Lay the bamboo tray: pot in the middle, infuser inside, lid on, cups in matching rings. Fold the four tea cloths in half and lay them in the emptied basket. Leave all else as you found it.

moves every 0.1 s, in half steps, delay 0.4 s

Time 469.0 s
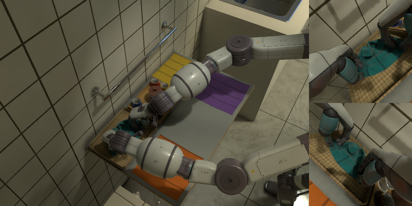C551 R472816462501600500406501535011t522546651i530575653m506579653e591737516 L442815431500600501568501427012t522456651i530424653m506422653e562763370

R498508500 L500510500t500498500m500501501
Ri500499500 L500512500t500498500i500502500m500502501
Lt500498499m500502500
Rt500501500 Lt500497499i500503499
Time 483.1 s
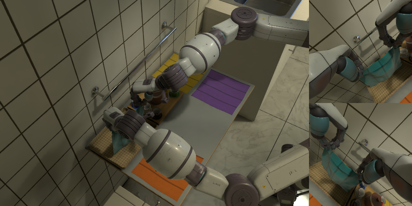C551 R476763460485599506407483534000t522551652i530569654m506568653e592709530 L451761425489599512567516428000t522449651i529430653m506430653e565754349

R505474495 L506474497
R504484497 L504486499
R500490500 L502488498
R500496500
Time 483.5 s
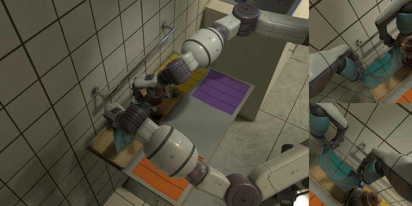C551 R478754458485599506407484534000t522551652i530569654m506568653e592704530 L453752423489599511567515428000t522449651i529430653m506430653e564750347

hold
hold
hold
hold
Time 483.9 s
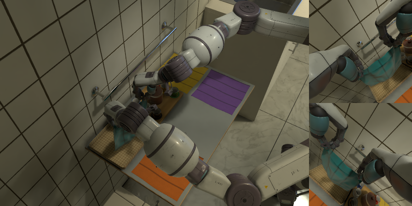C551 R479751458485599506407484534000t522551652i530569654m506568653e592702530 L454749423489599511567515428000t522449651i529430653m506430653e564748347

hold
hold
hold
hold
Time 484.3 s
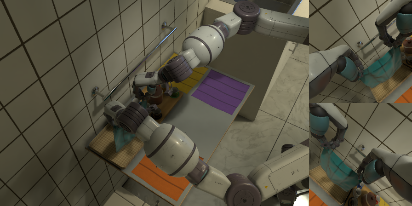C551 R479751458485599506407484534000t522551652i530569654m506568653e592702530 L454749423489599511567515428000t522449651i529430653m506430653e564748347

hold
hold
hold
hold
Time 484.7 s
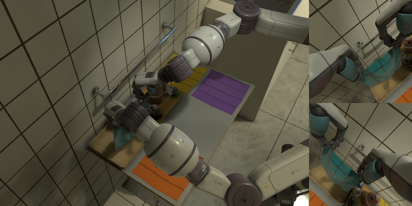C551 R479751458485599506407484534000t522551652i530569654m506568653e592702530 L454749423489599511567515428000t522449651i529430653m506430653e564748347

hold
hold
hold
hold
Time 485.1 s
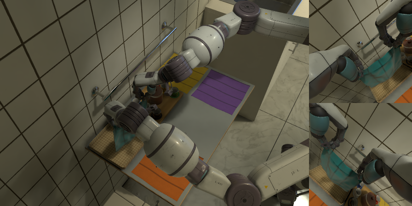C551 R479751458485599506407484534000t522551652i530569654m506568653e592702530 L454749423489599511567515428000t522449651i529430653m506430653e564748347

hold
hold
hold
R502504498 L502506500
R506510497 L506512497
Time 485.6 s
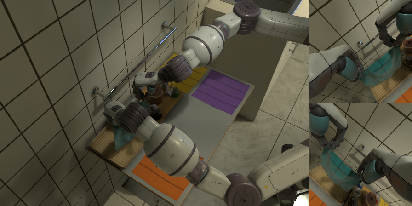C551 R479751458485599506407484534000t522551652i530569654m506568653e592702530 L454749423489599511567515428000t522449651i529430653m506430653e564748347

R509520495 L509520495
R511526492 L513526492
R511532492 L513530492
R511532494 L511532492
R504534497498498500500 L504536497
R496534503 L496536503
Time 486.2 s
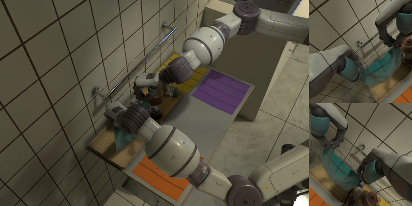C551 R480753457485599506407484534000t522551652i530569654m506568653e593703530 L455752423489599511567515428000t522449651i529430653m506430653e565749345

R491536507 L491536507
R487534508 L489534510502500500500
R485532508 L487532510502500502500
R485530510500500502500 L485530508
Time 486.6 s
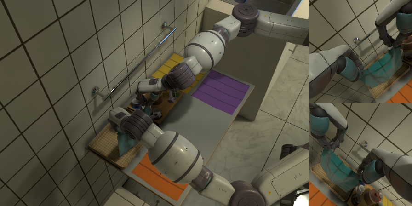C551 R482760456485599505407484533000t522551652i530569654m506568653e593706531 L457758421489599511567515428000t522449651i529430653m506430653e568753342

R484530513 L483528511502500502500
R482528515503500504500 L482528513
R480526513 L480528515502500502500
R478526515501500504500 L478526515503500504500
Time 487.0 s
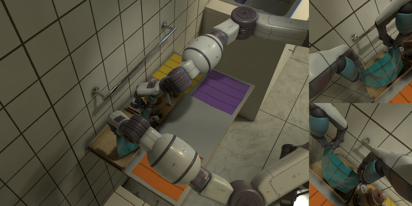C551 R480768457485599505407484533000t522551652i530569654m506568653e592710531 L454766423489599512567516428000t522449651i529430653m506430653e568756344

R478526515501500504500 L478526515
R480526515 L478526515503500504500
R480524515501500504500 L478522515
R478524515 L480524513
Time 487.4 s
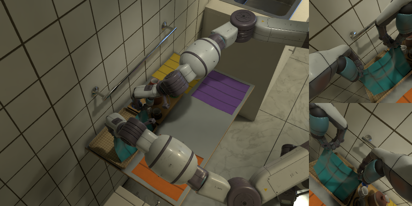C551 R476774460484598506407482533000t522551652i530569654m506568653e592713530 L450772426488598513567518428000t522449651i529430653m506430653e567758348

R478524513501500504500 L478524515503500504500
R478524515503500506500 L478524515
R478524515 L478524515503500504500
R478522515501500504500 L478522515503498504500
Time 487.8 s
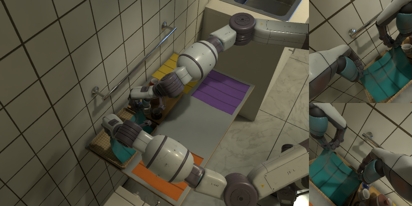C551 R471779464482598507408480533000t522551652i530569654m506568653e592717529 L446777429487598515567520428000t522449651i529430653m506430653e566760353

R478524515501500504500 L478524515503498504500
R478524515501500506500 L478524515503500504500
R478524517501500506500 L478524513503500504500
R478524515503500506500 L478522515505500505500
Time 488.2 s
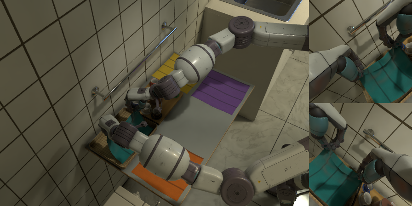C551 R466784467479597508408478533000t522551652i530569654m506568653e591720527 L441782432485597517566523428000t522449651i529430653m506430653e564761359

R480522513503500506500 L480522515505500505500
R481520511501500506500 L482522513
R484516513501500506500 L483518511503500504500
R487514510 L487514510503500504500
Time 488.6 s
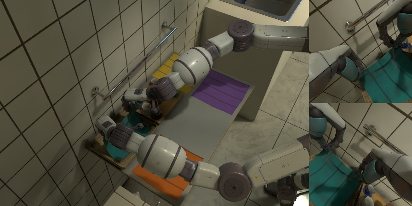C551 R461789470476597508409475532000t522551652i530569654m506568653e591723525 L436788435483597519566525429000t522449651i529430653m506430653e563761365

R493510507503500504500 L493510505
R496506503 L495504505502500502500
R498502502
R498500500 L500502500
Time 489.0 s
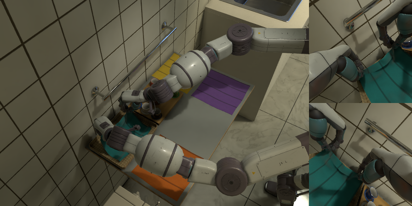C551 R456794473473596509410471532000t522551652i530569654m506568653e591726522 L431792439480596522565529430000t522449651i529430653m506430653e562762370

hold
hold
hold
hold
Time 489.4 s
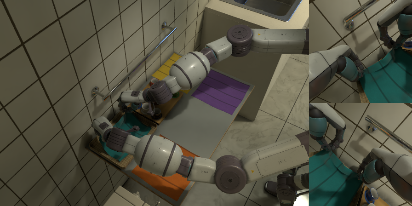C551 R455795474471595510410469532000t522551652i530569654m506568653e591727522 L430793440479595523565531430000t522449651i529430653m506430653e562762372

R504494497 L504494497498500500500
R509486495500502498500e501500506 L509486493
R515476490497502496500e501494510 L515476490498498498500
R520472487497500496500 L520472487497498496500e502492469
R522466485497500496500 L522466485495500497500e501488465
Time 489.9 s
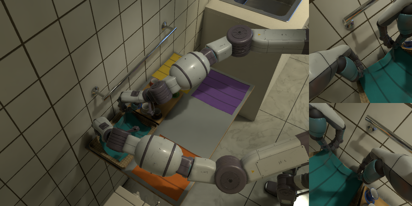C551 R455795474471595510410469532000t522551652i530569654m506568653e591728521 L430793439479595523565531430000t522449651i529430653m506430653e562762372

R524468484499500494500 L524464482495500497500
R524468482499500494500 L522466483497500494500
R522462485499500494500 L522464485497500494500
R524466484497500494500 L524464484497500496500
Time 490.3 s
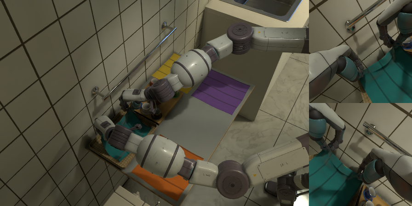C551 R459790472473596509410471533000t522551652i530569654m506568653e591726524 L433788437480596520566528430000t522449651i529430653m506430653e563762367

R524466484 L524466484497500496500
R524464484499500496500 L524466484497500496500
R524464482499500494500 L522464485497500496500
R524466482499500494500 L524466484497500496500
